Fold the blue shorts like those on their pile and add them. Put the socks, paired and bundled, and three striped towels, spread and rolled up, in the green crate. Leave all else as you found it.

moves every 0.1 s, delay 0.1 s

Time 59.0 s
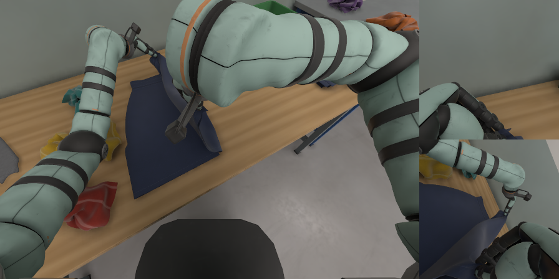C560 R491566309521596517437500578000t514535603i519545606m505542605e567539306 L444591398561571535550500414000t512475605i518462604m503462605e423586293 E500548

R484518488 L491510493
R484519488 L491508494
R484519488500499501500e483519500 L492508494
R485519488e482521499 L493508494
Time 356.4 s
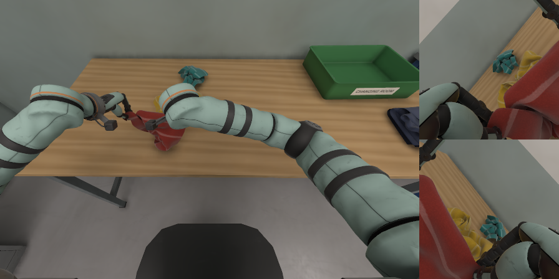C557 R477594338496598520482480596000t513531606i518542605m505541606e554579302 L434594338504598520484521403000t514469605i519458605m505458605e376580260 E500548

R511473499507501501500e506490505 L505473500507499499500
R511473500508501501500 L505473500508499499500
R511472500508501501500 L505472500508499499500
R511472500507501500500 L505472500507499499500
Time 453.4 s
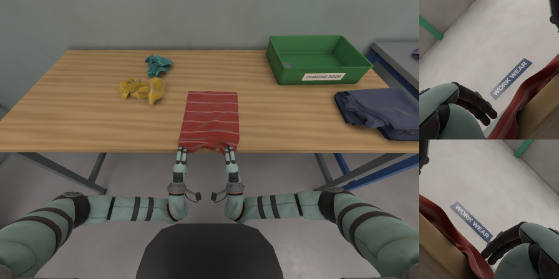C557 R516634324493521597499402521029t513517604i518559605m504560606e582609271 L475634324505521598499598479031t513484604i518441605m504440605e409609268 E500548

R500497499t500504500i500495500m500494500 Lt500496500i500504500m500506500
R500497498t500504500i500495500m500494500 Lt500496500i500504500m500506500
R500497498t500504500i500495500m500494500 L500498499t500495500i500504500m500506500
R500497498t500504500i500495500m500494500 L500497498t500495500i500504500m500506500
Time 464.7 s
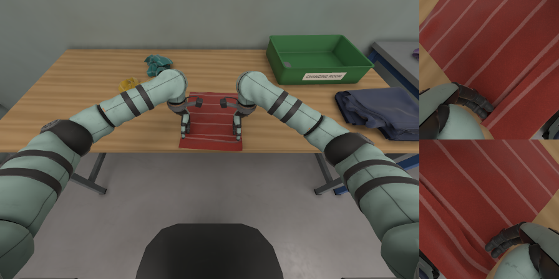C557 R524623337497580440502561580056t513505604i518573605m503573605e581583296 L475623339498580440495440420056t513495604i518427605m504426605e417576299 E500548

R497488497514499501500 L503488497514501497500
R496489498514499501500e505508494 L503489498513501497500
R496492497514499501500e504511492 L503493497513501498500
R497496496514499501500 L503496496514501498500
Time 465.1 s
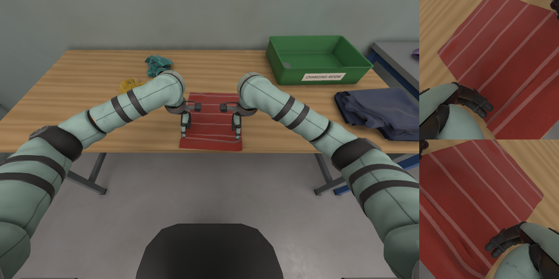C557 R523619338496591458500542591056t513505604i518573605m503574605e585585293 L477619340501591458492458410056t513495604i518427605m504426605e412577297 E500548

R497498495514499501500 L504497495514501498500
R496499494514499501500 L504498494514501498500
R496498494514499500500 L503499493514501498500
R496499493514499500500 L503499492514501498500
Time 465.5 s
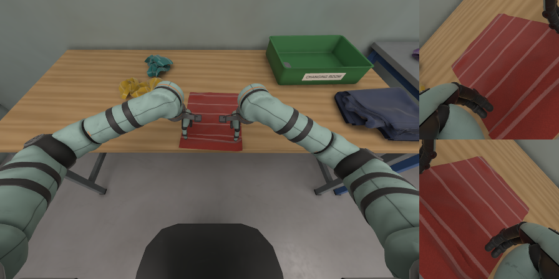C557 R521618337495598479498521598056t513505604i518573605m503574605e587590289 L478618339503598478490479403056t513495604i518427605m504426605e408581293 E500548

R496499492514499501500 L503499491514501498500
R496498491513499501500 L504499491513501498500
R497499492511499501500 L503499493511501499500
R498499495508499500500 L502499495508501499500
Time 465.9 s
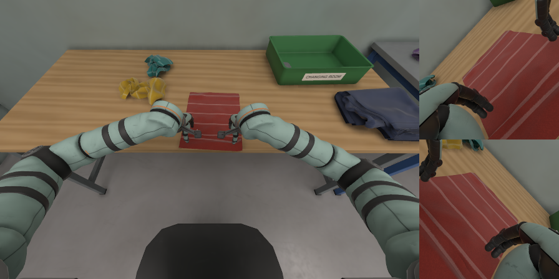C557 R519618334495600500497500600056t513505604i518573605m503574605e590594284 L480618336506600499488500401056t513495604i518427605m504426605e405586289 E500548

R499499497 L501499497
R499499498 L500499498
hold
hold
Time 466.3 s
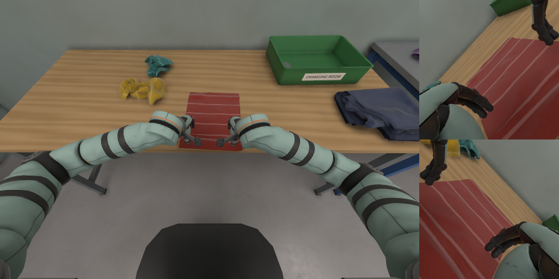C557 R519618334495600507496493600056t513505604i518573605m503574605e590595283 L480618335507600506487507401056t513495604i518427605m504426605e404588287 E500548

R500501499499501501500t500503500i500497500m500497500 L500501501499500501500t500496500i500504500m500503500
R499504499498502501500t500509500i500491500m500492500 L500503504498500501500t500491500i500510500m500508500
R499505499498502500500t500512500i500487500m500488500 L501504504498500500500t500487500i500513500m500512500
R500505499498502500500t500512500i500488500m500488500 L501504503498500500500t500499500i500501500m500503500
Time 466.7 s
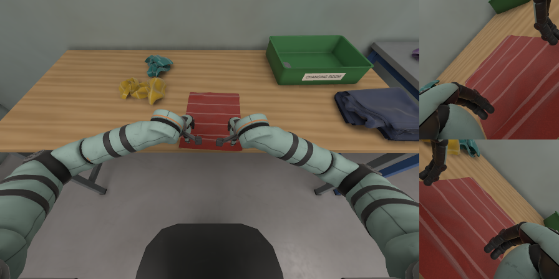C557 R518620334494600505498495600046t513510605i518568605m504569605e590596283 L480620337506600504487505401046t513490605i518433605m504431605e404588287 E500548

R500505499497502500500t500501500i500499500m500499500 L501505503497500501500t500494500i500503500m500501500
R500505499497502500500t501508498i500495499m500498499 L501506502497500501500t499500500i500502500m500502500
R500506499t500502500i500498500m500497500 L500506501t500496500m500505500
R500506499t500503500 L500505500499500500500t500497500i500503500
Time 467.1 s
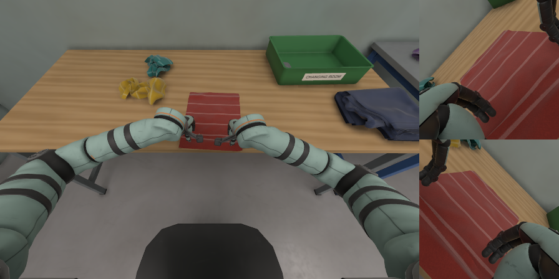C557 R518622333494600501500499600033t513516604i518562605m504563605e588597282 L481622338505600501487501401037t513485605i518437605m504434605e406588288 E500548

R499506499m500500501 L500505499t500495499i500502500m500501500
R499506499t501510498i500493499m500498499 L500506499t501487497i500508498m500503499
R500506499t500501500i500499500m500499500 L499506499t500498500i500501500m500501500
R500506499t500509498i500494499m500495499 L500506499t500493498i500505499m500504499
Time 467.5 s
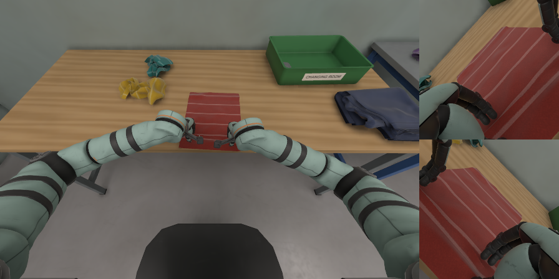C557 R518626333494600501501499600022t513523604i518556605m504559605e588598281 L481626338505600499487500401023t513477603i518443604m504439605e406589287 E500548

Rt499496501i500503501m500499501 L500503499t499506501i500496501m500500501
hold
hold
R500499499m500501500 L500499499
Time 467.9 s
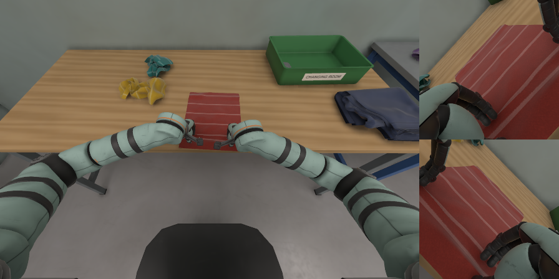C557 R518628333494600501501499600023t512522604i518557606m504557606e588599281 L481627338505600500487500401027t512480604i518441605m504440605e406590287 E500548

R501502499499501500500 L500502499
R501505499 L500504499
R500504500 L501504499
R500504500 L501503499
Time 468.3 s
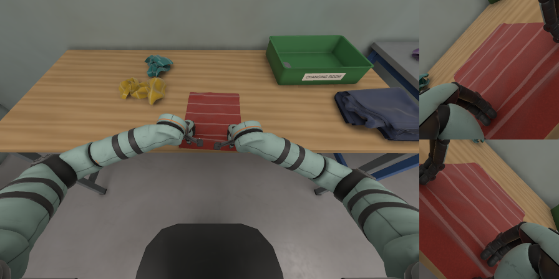C557 R518630333494600500502500600025t512521604i518558606m504558605e588599280 L481629338505600499487500401029t512482604i518440605m504440606e406591286 E500548

L500500499
R501500499500500499500
L500499499
R500499499 L500500499
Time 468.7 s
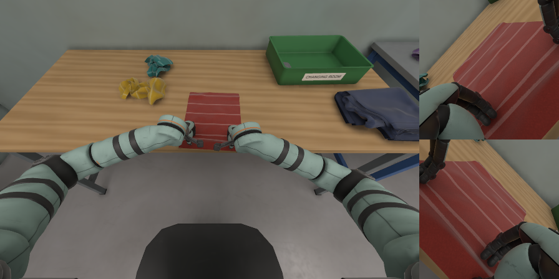C557 R519631334495600500502500600025t512521604i518558606m504558605e588599280 L481630338505600500487500401029t512482604i518440605m504440606e406591286 E500548

R500500499
L500499499
R500500499
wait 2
L500499499
Ri500501499 L500500499
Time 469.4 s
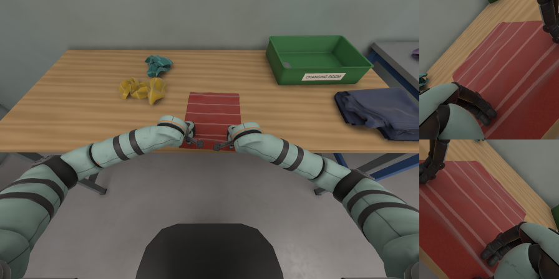C557 R518631334495600500502500600025t512521604i518558606m504558605e588599280 L481630338505600500487500401029t512482604i518440605m504440606e406591286 E500548

R500501498
L501500499
hold
Ri500500501 L500500499
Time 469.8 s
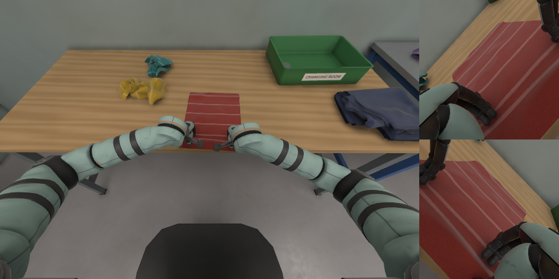C557 R518631334495600500502500600026t512520604i518559605m504558605e588600280 L481631338505600500487500401029t512482604i518440605m504440605e406591286 E500548

Rm499501501
Lm499500500
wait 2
Rt500505500i500494500m500495500 Lt501496500i500504500m500504500
hold
Rt500505500i500493500 L500501499i500504500m500504500
Rt500504500i500493499m500495500 Lt500497500i500504500m500504500
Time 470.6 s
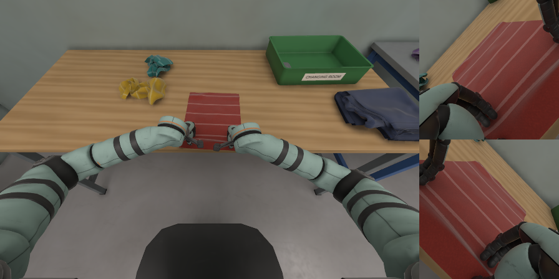C557 R518631334495600500502500600020t512523605i518555606m503555605e588600280 L481631338505600500487500401025t513479604i518442605m503443605e406591286 E500548

Rt500504500i500493499 L500500499t500497500i500504500m500504500
R500500499t500504500i500493499m500496500 Lt500497500i500504500
Rt500505500m500496500 L500501499t500496500i500505500m500504500
R500501499t500506499i500495500m500496500 Lt500496500i500505500m500504500
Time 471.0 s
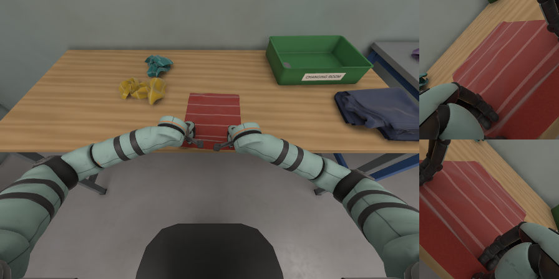C557 R518631334495600500502500600011t512526605i518548605m503551605e588600280 L481631338505600500487500401019t513477604i518446605m503446605e406592286 E500548

Rt500507499i500496500m500496500 Lt500496500i500506500
Rt500502499i500495500m500495500 Lt500495500i500506500m500504500
Ri500494499m500495500 Lt500495500i500507499m500505500
Rm500495500 L500501499t500494500i500503499
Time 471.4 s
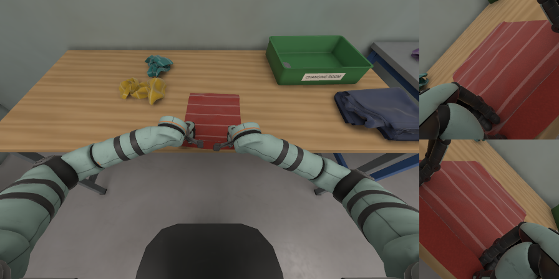C557 R518631334495600500502500600005t512528605i518544606m503547605e588600280 L481631338505600500487501401014t513476605i518449606m503449605e407592286 E500548

Ri500495498m500495500 Lm500505500
R500500499m500495501 Lt500498499m500505500
Rt500502500m500495500 Lt500495499i500501500m500501500
R500501499t501506499i499498500m501500500 Lt501488496i499506498m501503498
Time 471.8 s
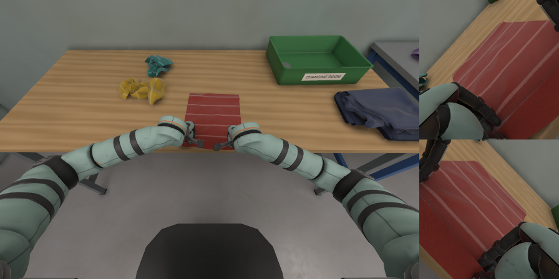C557 R518631334495600500502500600002t512527605i518541605m503541605e588600280 L481631338505600500487500401010t513474605i518453605m503452606e406591286 E500548

Rt501514496i499493497m501498498 Lt501481494i499510496m501505497
Rt502521493i498488495m501496497 Lt502478492i499512495m501507497
Rt502522492i498487494m500495497
Rt502523492m500494497
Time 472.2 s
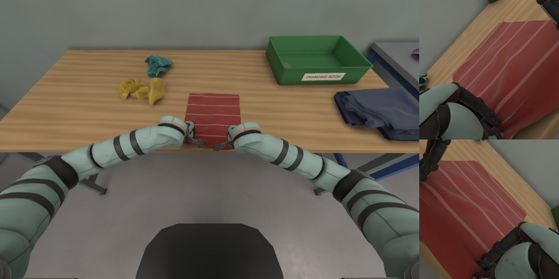C557 R518631334495600500502500600000t513527605i518540605m504540605e588600280 L481631338505600500487500401000t514467603i518455604m504453605e406592286 E500548

hold
Ri498487494
hold
R500502500
hold
R501501500
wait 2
